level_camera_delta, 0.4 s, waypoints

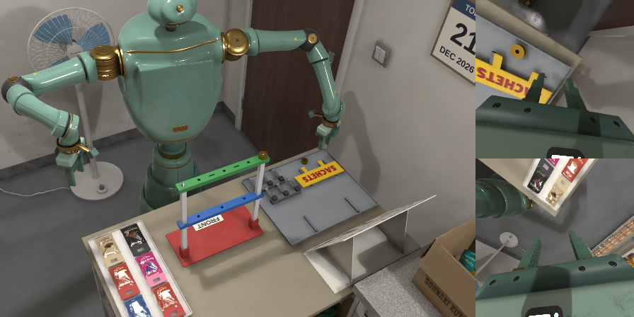R -437 1189 1094, 0 100 -1, -17 -1 -99, 55. L 475 1469 1601, -1 100 -1, 69 1 72, 40. Base. Camera 1543, 5 70 71, 100 -7 0

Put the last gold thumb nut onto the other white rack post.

R495502497500500500500 L497497498500500500500 B514431502
